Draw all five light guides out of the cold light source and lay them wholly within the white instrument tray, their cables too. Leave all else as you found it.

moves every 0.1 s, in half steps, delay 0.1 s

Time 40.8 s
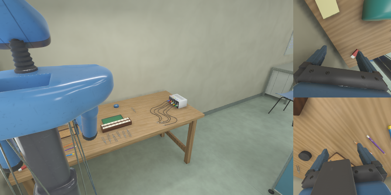C526 R353719529497600504492503400094e402675464 L260712464497600505598504480094e312679405

hold
R507494498503498497500 L502492501503498503500
R518484497505494494500 L506482502505494507500
R530474497511492491500 L510470506508490509500
R538466496513490488500 L513462509511488515500
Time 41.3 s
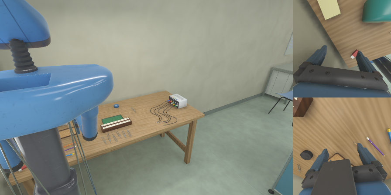C526 R356716529501600508496508400094e403676462 L261709465492599508598509484094e314680404

R546460496515488483500 L515454510513484519500
R553454494517486480500 L516446512515482519500
R558450495520484480500 L516442512517480520500
R562448496521484479500 L516442512517480523500
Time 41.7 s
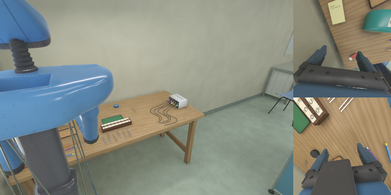C526 R366707528510597520506520402094e406678458 L264699467478596516597523497094e317680401

R566444494520484477500 L518442513517480523500
R566442494520484477500 L518440513516480522500
R566442494520484480500 L516440512516480522500
R565440496520484480500 L516440512517480523500
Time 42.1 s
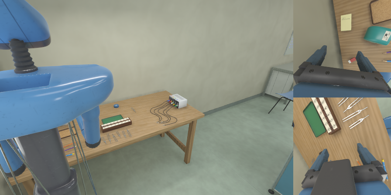C526 R380695527521590537523533408094e411680451 L267685470459588522591539516094e320681399

R566440497520486477500 L518440510517480523500
R565442496518486479500 L518440510517480520500
R559446496519486482500 L515446510514482518500
R552452495516488485500 L512456508512486516500
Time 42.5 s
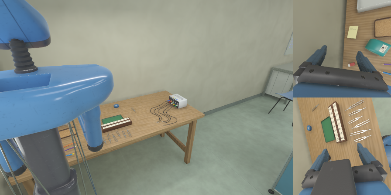C526 R396680526529579555540542419094e418681442 L272671473440576525578551536094e321681401

R542462497512492486500 L510464506509488514500
R533470499509494489500 L507472504508492509500
R520480499505496494500 L503484503505496507500
L502494501
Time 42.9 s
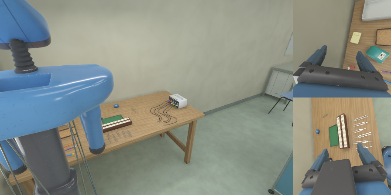C526 R403674526531572562547544424094e421681438 L273665474432569525571554544094e322680402

R500498500501500498500 L500498500500498500500
L500500500
hold
B501499498
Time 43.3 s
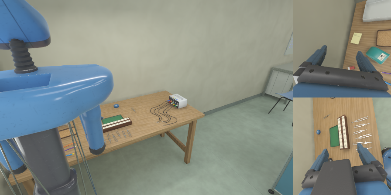C526 R403674526532572562548544424094e421681438 L273665474432569525571554545094e322680403

B503496493
B507492486
R503502503 B511489479
B514485473
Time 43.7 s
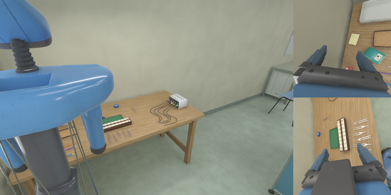C526 R408673527534572561545545423094e423681439 L277665479433569527572554543094e323680406

B517481466
B520477460
B523474454
B525471448
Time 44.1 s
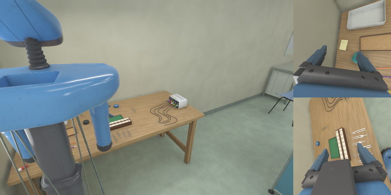C526 R431673536541572556535544418094e435681447 L294665505437569535577554533094e331680428

B527469443
B530465438
B532462434
B533460430
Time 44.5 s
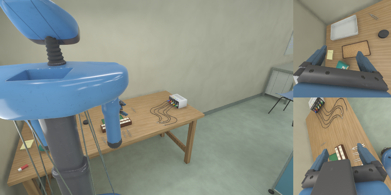C526 R464673542551572547519544412094e452681453 L324665537444569547582554518094e346680454

B535459426
B536457423
B537455422
B538454420
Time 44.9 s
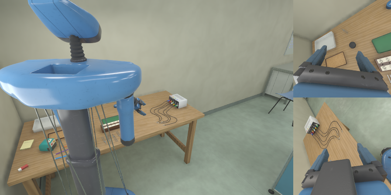C526 R501674541559572536501544410094e468681457 L363665565455569557584554501094e364680476

B538454419
B538453418
B538453419
B538454420
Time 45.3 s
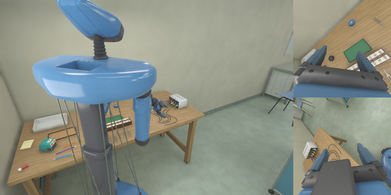C526 R546674530566572520479544413094e492681457 L418665588470569566582554480094e396680501

B537455421
B536456422
B535458425
B534460429
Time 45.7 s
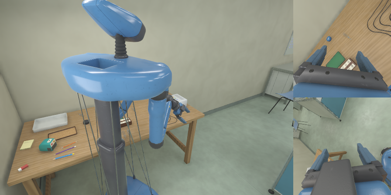C526 R589674506569572502456544422094e520681448 L481665595489569572573554459094e442680519

B533462432
B531464436
B528467441
B526470446
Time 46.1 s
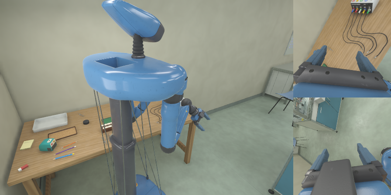C526 R616674481568572488441544432094e537681438 L528665590503569572564554445094e474680523

B524473452
B521476458
B518480463
B515484470
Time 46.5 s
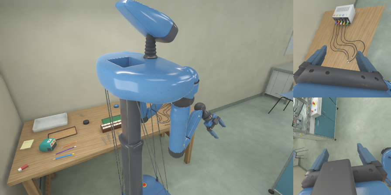C526 R631674462566572479433544441094e547681430 L558665582513569571556554437094e496680523

B512488476
B508491483
B505495490
hold
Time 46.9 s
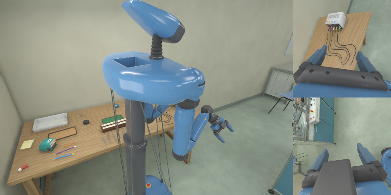C526 R636674454565572476430544444094e550681427 L570665577517569571553554435094e504680522

hold
hold
R499504502 L499504502
R501518498e500518500 L501518498e500518500
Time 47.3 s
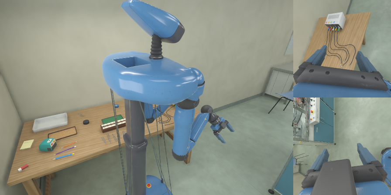C526 R636674454565572475430545444094e551681426 L570665577517569570553554434094e505680522

R501534498e502536501 L501534498e503536500
R501546498e498544499 L501544498e500544500
R500550500e494542495 L500550500e493542499
R499548502e495540496 L499548502e493542499
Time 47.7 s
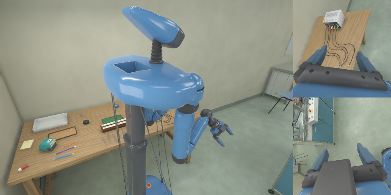C526 R636684453565572475430544444094e550689426 L570675577517569570552554434094e504689521

R497540500e500540500 L499540502e500540500
R498538499e500540500 L500538500e503540500
R501540498e500540500 L501540498e500540500
R502540501e502540501 L501538498e500540500
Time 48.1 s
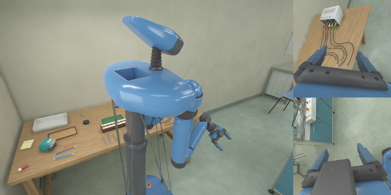C526 R636692453565572475430544444094e550696425 L570683577517569570552554434094e503696521

R500536500e503540503 L500536500e504540501
R500526500e508542507 L499526502e513540503
R500512500 L499512502
L500502500
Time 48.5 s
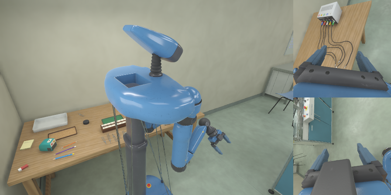C526 R636699453565572475430544444094e550705426 L570690577517569571552554434094e504705521

hold
hold
hold
L500500518498500499460
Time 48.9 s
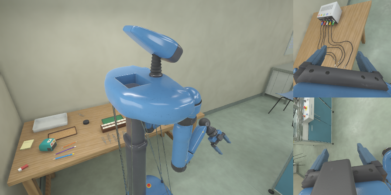C526 R636699453565572475430544444094e551706426 L570690577517569571552554434094e505705522

L503500540497502497460
L504500556497504495460
L504502568495504493460
L507504580494506492460
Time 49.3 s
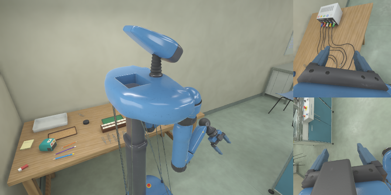C526 R636699454565572475430544444094e551706426 L570690589521570568553550432061e507705525

L509504590495506490465
L509506596494506489500
L511512597492508488500
L511516597492508488500
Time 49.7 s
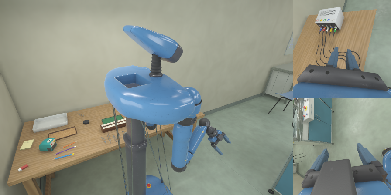C526 R636699453565572475430544444094e551706426 L572691607529572564553543427026e510704531

L512518596492508488500
L513522594492508488500
L514528593492508488500
L517534590491508486500
